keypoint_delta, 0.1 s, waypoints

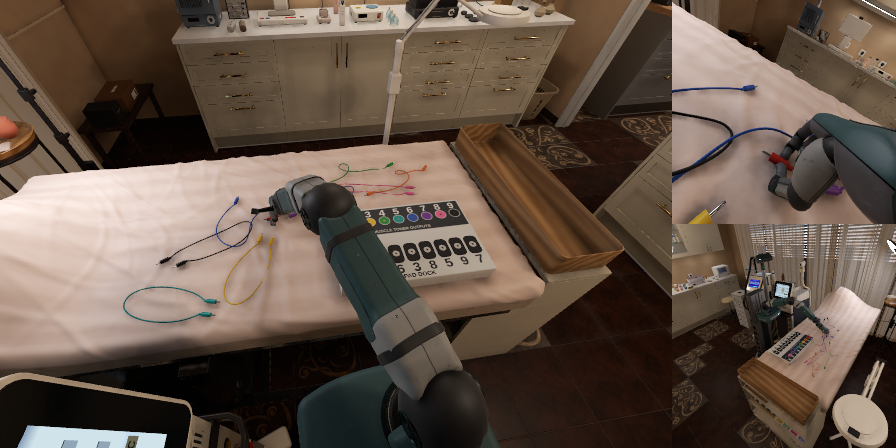R -231 799 716, -26 97 -5, -16 1 99, 1, tips 18 33 107, 19 54 108, 7 45 63. Base. Head -12 49. Camera 798, 0 75 66, 100 0 0

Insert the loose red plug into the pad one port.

R509444492518504504517504494t502522485i506476481m500500500 B500500500 E500497
